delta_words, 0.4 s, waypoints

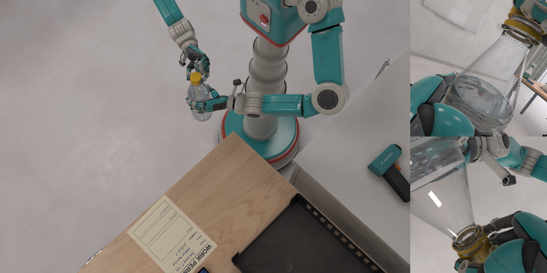R -88 927 551, -26 -15 -95, 96 0 -27, 14, tips 10 17 82, 10 50 82, 4 30 41, -7 28 37, -15 28 34. L -86 1016 565, -67 10 73, 74 3 67, 52, tips 9 -7 83, 13 -71 78, 2 -67 84, -9 -70 80, -19 -73 65. Camera 1155, -6 92 39, 100 7 0

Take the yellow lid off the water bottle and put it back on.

R away 2 cw 17 close 13t500513496i501488498m500500500r500500500l500499500 L left 3 up 1 ccw 15 close 15t500464489i501505502m501518498r501506501l501502501
